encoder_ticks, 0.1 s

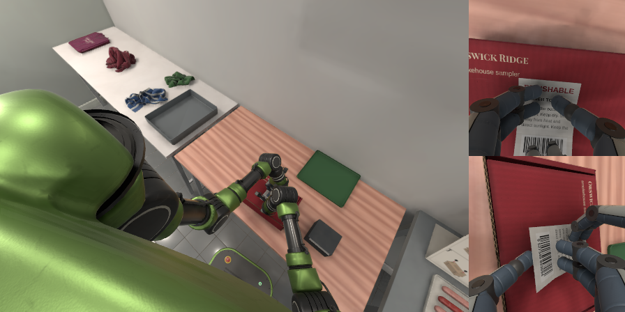R joints -36 4 86 18 -92 35, 448 69 117, 46 20 -86, 89 -11 45, 25, tips 0 -22 146, 12 19 147, -12 19 147. L joints -11 12 72 40 -82 90, 519 64 100, 1 0 -100, -10 -99 0, 11, tips 0 14 143, 12 -14 145, -12 -15 145. Torso joints 812. Base. Camera 90 38 1005, 46 30 -84, 54 -84 0
1638,2090,3025,2251,1002,2447,25,0,-22,146,12,19,147,-12,19,147,1922,2187,2867,2505,1116,3070,11,0,14,143,12,-14,145,-12,-15,145,812,0,0,2048

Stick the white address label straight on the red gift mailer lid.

1644,2064,3071,2291,958,2440,26,0,-23,146,12,19,147,-12,20,147,1924,2190,2848,2505,1124,3064,10,0,13,144,12,-13,145,-12,-14,146,811,0,0,2048
